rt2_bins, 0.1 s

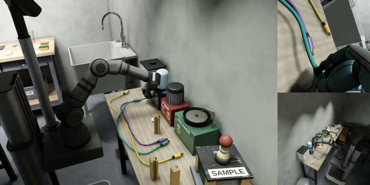R 530 186 50, 26 12 -96, -32 95 3, 10, tips 15 30 103, 19 53 106, 3 52 105. Base. Camera 126 -923 766, 25 83 -50, 95 -32 -5

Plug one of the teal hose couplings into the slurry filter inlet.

0 128 128 128 128 128 128 254 128 128 128 128 128 128 128 128 128 128 128 128
